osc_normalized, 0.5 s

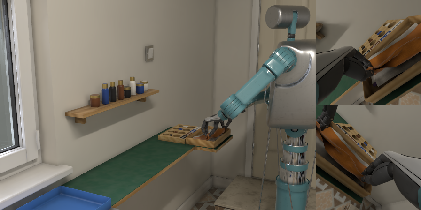R 422 -85 61, 17 0 -98, 98 0 17, 0, tips 16 37 125, 23 48 125, 5 47 125. L 446 107 60, 17 0 -98, -98 0 -17, 1, tips 15 -41 123, 21 -56 125, 4 -57 124. Base. Camera -273 2066 678, 46 -86 -21, -88 -47 -1

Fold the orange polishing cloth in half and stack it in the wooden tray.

[0.014, -0.001, -0.050, -0.003, -0.107, 0.000, 1.00, 0.000, 0.000, 0.000, 0.000, 0.000, 0.000, 0.000, 0.000, 0.000, 0.002, 0.002, -0.021, 0.011, -0.069, 0.000, 1.00, 0.000, 0.000, 0.000, 0.000, 0.000, 0.000, 0.000, 0.000, 0.000, 0.000, 0.000, 0.000]
